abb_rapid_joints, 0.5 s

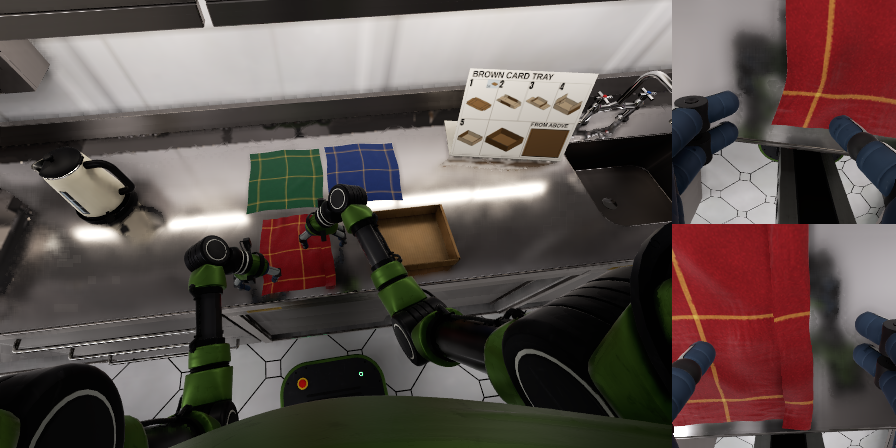R joints -16 9 84 38 -83 104, 504 -31 53, -1 -1 -100, 1 -100 1, 94, tips 0 -56 146, 12 55 147, -12 55 147. L joints 3 -9 104 40 -94 93, 408 166 52, 0 0 -100, 4 -100 0, 61, tips 0 40 146, 12 -38 146, -12 -39 147. Torso joints 817. Base. Camera 98 -9 905, 48 -7 -88, -15 -99 0
T_ROB_R: MoveAbsJ [-16.0,9.1,84.3,38.1,-82.9,104.4], vmax, fine, tool0;
T_ROB_R: g_MoveTo 94.0;
T_ROB_R: Set_thumb [0.0,-56.3,146.1];
T_ROB_R: Set_index [11.5,54.6,147.1];
T_ROB_R: Set_middle [-11.5,54.9,147.2];
T_ROB_L: MoveAbsJ [2.7,-9.0,104.1,40.0,-94.1,92.5], vmax, fine, tool0;
T_ROB_L: g_MoveTo 60.7;
T_ROB_L: Set_thumb [0.0,39.7,145.9];
T_ROB_L: Set_index [11.5,-37.6,146.2];
T_ROB_L: Set_middle [-11.5,-38.7,146.8];
Set_torso [817.4];
Set_base [0.0,0.0,0.0];

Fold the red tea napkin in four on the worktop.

T_ROB_R: MoveAbsJ [-16.0,9.2,83.2,38.2,-82.1,103.9], vmax, fine, tool0;
T_ROB_R: g_MoveTo 98.1;
T_ROB_R: Set_thumb [0.0,-58.3,146.0];
T_ROB_R: Set_index [11.5,56.9,146.9];
T_ROB_R: Set_middle [-11.5,57.1,147.0];
T_ROB_L: MoveAbsJ [2.8,-9.0,103.1,40.0,-93.5,91.9], vmax, fine, tool0;
T_ROB_L: g_MoveTo 59.9;
T_ROB_L: Set_thumb [0.0,38.9,146.0];
T_ROB_L: Set_index [11.5,-38.2,146.9];
T_ROB_L: Set_middle [-11.5,-38.8,146.7];
Set_torso [840.2];
Set_base [0.0,0.1,0.0];
